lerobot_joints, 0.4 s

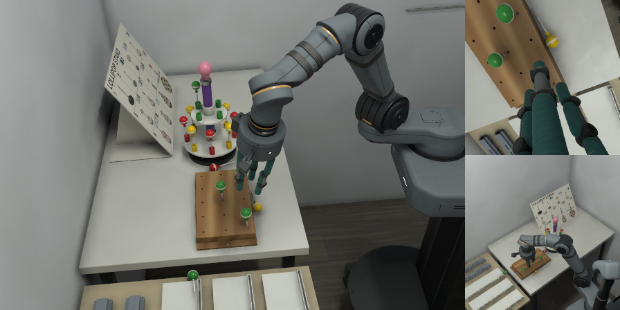R joints 2 -40 21 92 -37 79 90, 550 170 135, 16 -16 -97, -92 -38 -9, 36. Torso joints 647. Base. Camera 522 1007 906, 6 -77 -63, -100 -4 -4
{"j1.pos": 2.2, "j2.pos": -40.3, "j3.pos": 20.9, "j4.pos": 91.8, "j5.pos": -36.6, "j6.pos": 78.5, "j7.pos": 89.8, "grip.pos": 28, "t1.pos": 647.3, "forward.pos": 0.0, "left.pos": 0.0, "turn_left.pos": 0.0}

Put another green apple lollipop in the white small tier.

{"j1.pos": -14.8, "j2.pos": -25.8, "j3.pos": 39.0, "j4.pos": 64.4, "j5.pos": -50.5, "j6.pos": 107.5, "j7.pos": 80.7, "grip.pos": 28, "t1.pos": 647.4, "forward.pos": 0.0, "left.pos": -0.1, "turn_left.pos": 0.0}
